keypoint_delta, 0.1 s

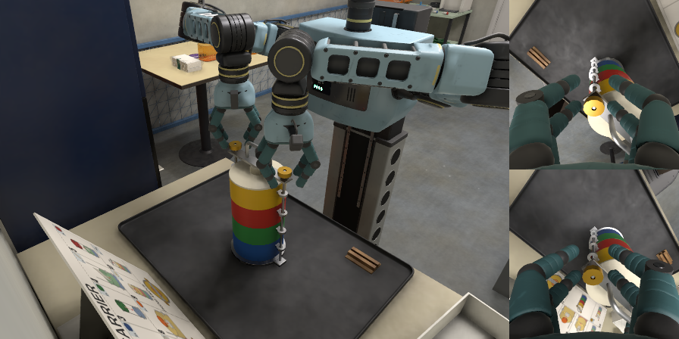R -42 370 693, 0 100 0, 100 0 5, 33, tips 18 -25 131, 19 24 131, -19 26 132, -19 -25 131. L 57 371 551, 0 100 0, -100 0 -5, 32, tips 19 25 131, 19 -24 131, -19 -24 131, -19 25 131. Base. Camera 629, 0 55 84, 100 0 0

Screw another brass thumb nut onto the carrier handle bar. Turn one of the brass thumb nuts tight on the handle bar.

R488501495517499471483499531t500501500i500501500m500499500r500500500 L511499505511501463490501534t500500500i500499500m500500500r500500499 B500500500
